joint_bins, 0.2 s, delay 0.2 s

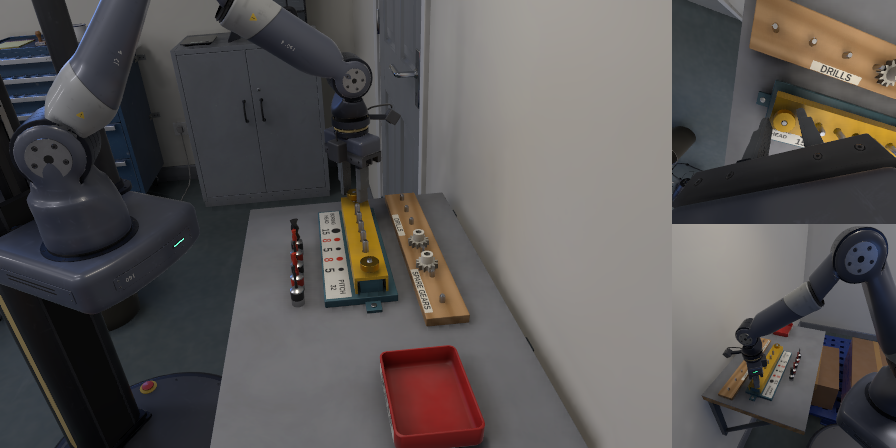R joints -39 45 81 0 54 155, 438 310 66, -1 0 -100, 90 -43 0, 38. Torso joints 531. Base. Camera 815 -479 502, -41 76 -50, 90 44 -7

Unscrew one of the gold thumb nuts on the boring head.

128 128 128 127 128 55 0 128 128 128 128
